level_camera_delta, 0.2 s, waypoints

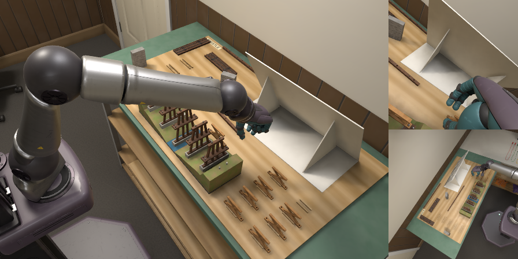R 149 680 600, -3 100 0, 78 2 62, 21, tips 15 28 124, 24 64 125, 6 65 125, -10 40 66, -21 39 59. Base. Camera 861, 0 74 67, 100 0 0

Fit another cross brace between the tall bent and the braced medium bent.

R555527472500503498500t500500500i500500500m500500500r500500500l500500500
